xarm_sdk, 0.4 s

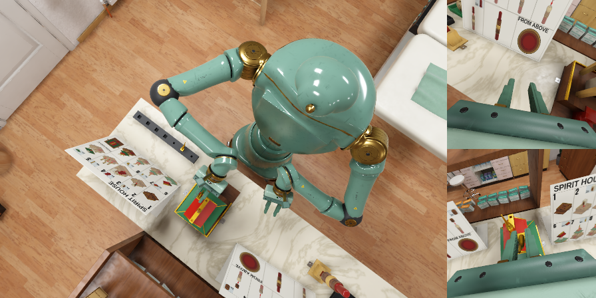R 522 -103 1158, 77 -1 -63, 0 -100 1, 15. L 394 165 1004, 69 26 -67, 34 -94 0, 30. Base. Camera 449 -44 2166, -12 -10 -99, -61 79 0
right.set_servo_cartesian([521.5, -103.2, 1158.3, 179.0, -50.6, 0.8])
right.set_gripper_position(114)
left.set_servo_cartesian([394.5, 165.1, 1004.0, -179.8, -47.6, 19.9])
left.set_gripper_position(228)
base.move(0.0, 0.0, 0.0)

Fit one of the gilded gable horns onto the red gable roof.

right.set_servo_cartesian([516.5, -73.9, 1151.8, 179.5, -51.0, 0.5])
right.set_gripper_position(0)
left.set_servo_cartesian([394.3, 164.9, 1004.1, -179.8, -47.5, 19.9])
base.move(0.0, 0.1, 0.0)
